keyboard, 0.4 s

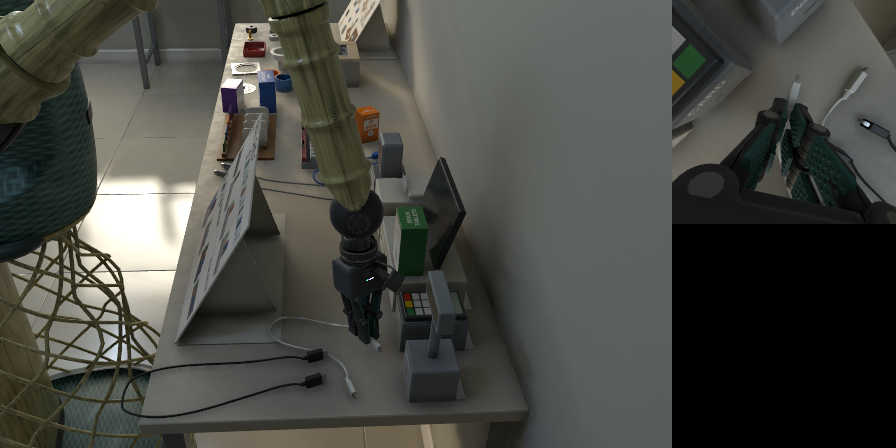R 58 798 813, 8 99 -12, -82 0 -57, 7. Base. Camera 853, 1 58 82, 100 -1 0

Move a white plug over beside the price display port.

> d12 f14 s49 e26 x7
